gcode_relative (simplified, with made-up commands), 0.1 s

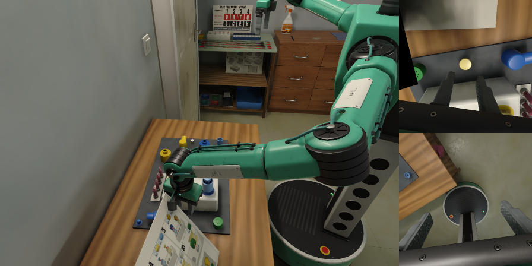R 494 -80 476, 0 0 -100, 0 -100 0, 110. L 468 682 97, 0 -1 -100, 100 7 0, 35. Base. Camera 197 1049 764, 39 -68 -62, -88 -48 -2

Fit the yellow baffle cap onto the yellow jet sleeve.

T2 G91 G1 X0.3 Y-0.5 Z-15.5 A0.4 B0.3 C-0.4 S34.7
